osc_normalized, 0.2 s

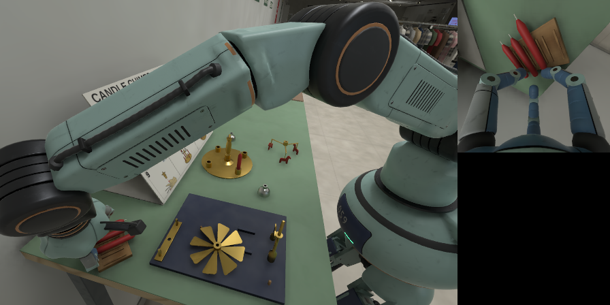R 680 136 34, 26 -36 -90, 44 87 -22, 30, tips 0 -23 146, 20 11 146, -20 11 146. Base. Camera 440 390 423, -5 -84 -55, -100 1 8

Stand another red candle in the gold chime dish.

[-0.046, -0.030, -0.001, 0.000, 0.000, 0.000, 0.57, 0.000, 0.000, 0.000, 0.000, 0.000, 0.000, 0.000, 0.000, 0.000, 0.000, 0.000, 0.000]
